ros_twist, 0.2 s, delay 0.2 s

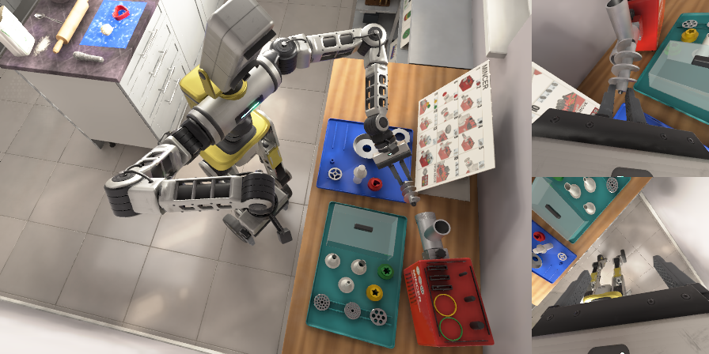R 404 -230 1259, 0 0 -100, 0 -100 0, 110. L 576 223 1007, 82 -21 -53, -49 -73 -47, 19. Base. Camera 627 -367 2076, -35 25 -90, 73 68 -9

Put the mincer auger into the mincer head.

right_twist: {linear: {x: 0.000, y: 0.000, z: 0.000}, angular: {x: 0.00, y: 0.00, z: 0.00}}
right_gripper: {position: 0.110}
left_twist: {linear: {x: 0.088, y: 0.068, z: -0.097}, angular: {x: 0.39, y: 0.44, z: 0.00}}
left_gripper: {position: 0.000}
cmd_vel: {linear: {x: 0.000, y: 0.000}, angular: {z: 0.00}}
